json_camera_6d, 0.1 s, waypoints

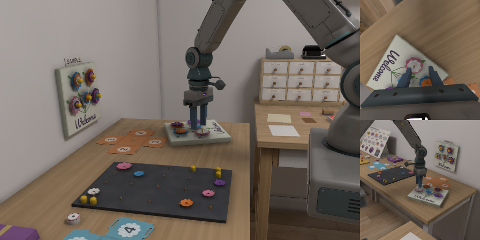R 65 13 1042, 2 96 29, -62 24 -75, 44. Base. Camera 1175, -2 -96 -28
{"arm": {"position": [0.065, 0.013, 1.042], "rotation": [0.787, 0.165, -0.594, -0.616, 0.239, -0.750], "gripper": 0.044}, "base": [0.000, 0.000, 0.000]}

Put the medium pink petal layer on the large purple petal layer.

{"arm": {"position": [-0.006, 0.025, 0.972], "rotation": [0.742, 0.181, -0.645, -0.670, 0.228, -0.707], "gripper": 0.044}, "base": [0.000, 0.000, 0.000]}
